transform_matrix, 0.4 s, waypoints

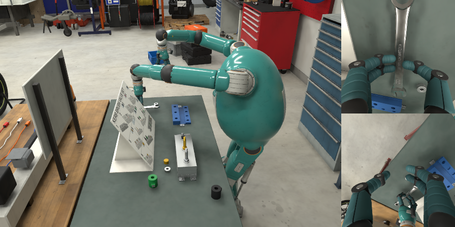R 497 -179 178, 0 1 -100, -86 51 0, 34, tips 0 -26 145, 12 25 147, -12 25 147. L 585 50 28, -6 12 -99, 33 -94 -13, 12, tips 0 17 130, 12 -13 131, -12 -13 131. Base. Camera 18 1458 830, 23 -84 -49, -97 -24 -4
right matrix: -0.510 -0.860 0.003 0.497 -0.860 0.510 0.007 -0.179 -0.008 0.001 -1.000 0.178; gripper: 0.034; thumb: 0.000 -0.026 0.145; index: 0.012 0.025 0.147; middle: -0.012 0.025 0.147
left matrix: 0.944 0.326 -0.055 0.585 0.331 -0.936 0.120 0.050 -0.012 -0.132 -0.991 0.028; gripper: 0.012; thumb: 0.000 0.017 0.130; index: 0.012 -0.013 0.131; middle: -0.012 -0.013 0.131
base: 0.000 0.000 0.000

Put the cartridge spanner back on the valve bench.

right matrix: -0.510 -0.860 0.003 0.497 -0.860 0.510 0.008 -0.179 -0.008 0.002 -1.000 0.178; gripper: 0.033; thumb: 0.000 -0.026 0.146; middle: -0.012 0.024 0.147
left matrix: 0.946 0.321 -0.047 0.586 0.324 -0.938 0.120 0.051 -0.006 -0.129 -0.992 0.004; gripper: 0.000; thumb: 0.000 0.004 0.122; index: 0.012 0.000 0.123; middle: -0.012 0.000 0.124
